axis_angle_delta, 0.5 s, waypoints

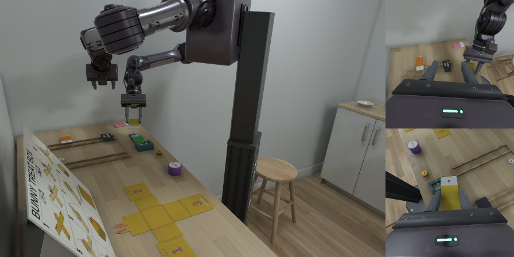R 374 81 928, -33 58 -74, 87 50 0, 44. L 451 168 1091, 41 -58 -71, -82 -58 0, 59. Base. Camera -273 1088 1379, 32 -87 -38, -93 -36 5

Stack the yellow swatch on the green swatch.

right position: -2.9 0.3 -3.7; rotation: -0.01 -0.01 1.00 18.7; gripper: 3.2
left position: 0.0 0.0 0.0
base: 0.0 0.0 0.0
